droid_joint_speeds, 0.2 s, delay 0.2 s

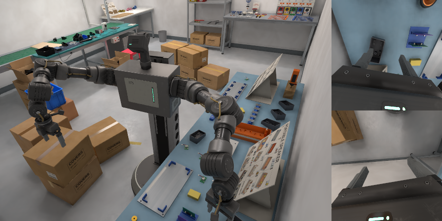R joints 119 28 -113 86 -84 26 144, 572 -270 235, 0 0 -100, 0 100 0, 110. L joints 113 46 -136 59 -72 29 81, 568 572 126, 0 -1 -100, -33 -94 1, 73. Torso joints 680. Base. Camera 1016 604 931, -73 -37 -57, -42 91 -6

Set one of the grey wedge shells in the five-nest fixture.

[0.00, 0.00, 0.00, 0.01, 0.00, 0.00, 0.00, 0.00, -0.27, 0.03, 0.15, -0.14, 0.10, -0.07, -0.06, 0.34, 0.000, 0.000, 0.000, 0.00]
